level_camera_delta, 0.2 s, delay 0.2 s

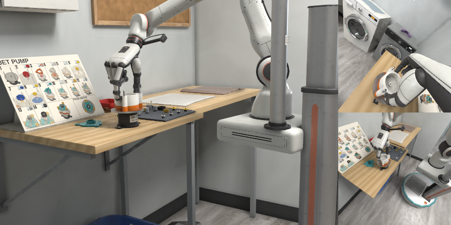R -164 201 1529, 0 100 -1, -57 -1 -82, 55, tips 22 14 177, 21 117 178, 9 64 89, -14 61 80, -31 59 72. Base. Camera 1174, 0 18 98, 100 2 0

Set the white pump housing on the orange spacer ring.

R500500500500500500508t500494500i500507500m500498506r500497504l501498505
